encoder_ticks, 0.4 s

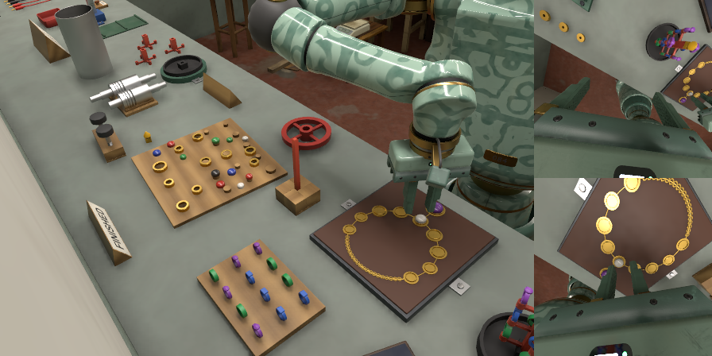R joints 103 28 -99 117 120 -99 83, 405 -76 918, 0 0 -100, 60 -80 0, 25. L joints 121 51 -90 108 153 -127 104, 457 243 1087, 0 0 -100, 0 -100 0, 110. Torso joints 274. Base. Camera 944 49 1450, -58 -47 -66, -57 82 -8
3225,2362,927,3384,3410,918,2997,25,3422,2632,1029,3278,3785,604,3227,110,274,0,0,2048

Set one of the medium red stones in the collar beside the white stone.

3261,2468,967,3319,3499,849,2788,25,3422,2632,1029,3278,3785,604,3227,110,274,0,0,2048
